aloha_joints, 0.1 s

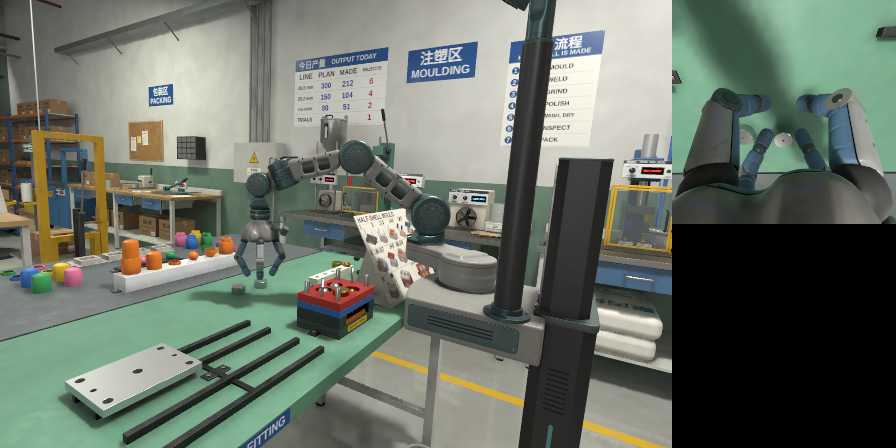R joints 29 -60 47 68 -1 65 -13, 624 174 893, -1 0 -100, 71 70 -1, 53, tips 0 -36 158, 36 0 158, 0 36 158, -36 0 158. Torso joints 581. Base. Camera -150 972 1207, 53 -83 -15, -84 -54 5
[0.500, -1.041, 0.826, 1.182, -0.011, 1.143, -0.226, 0.33, 0.000, -0.036, 0.158, 0.036, 0.000, 0.158, 0.000, 0.036, 0.158, -0.036, 0.000, 0.158, 0.581, 0.000, 0.000, 0.000]

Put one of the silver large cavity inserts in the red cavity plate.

[0.358, -0.828, 0.961, 0.974, 0.006, 1.206, -0.321, 0.33, 0.000, -0.036, 0.158, 0.036, 0.000, 0.158, 0.000, 0.036, 0.158, -0.036, 0.000, 0.157, 0.581, 0.000, 0.000, 0.000]
